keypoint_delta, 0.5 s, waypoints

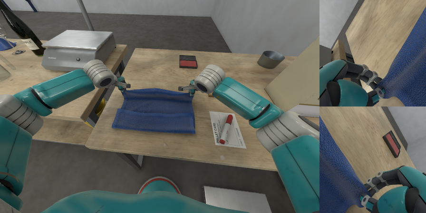R 133 335 321, 1 100 1, 7 -1 100, 2, tips 11 27 81, 16 38 82, 5 38 82, -6 28 37, -14 27 34. L -159 335 342, -1 100 1, -7 1 -100, 1, tips 11 -28 80, 15 -40 82, 5 -39 82, -6 -28 37, -14 -27 34. Camera 392, 0 80 60, 100 0 0

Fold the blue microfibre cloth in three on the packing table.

R500467468499499504498499495t500510496i499495498m500494497r500499501l500500500 L496467469500499503500500494t501492497i500506498m499505498r500501501l500500500
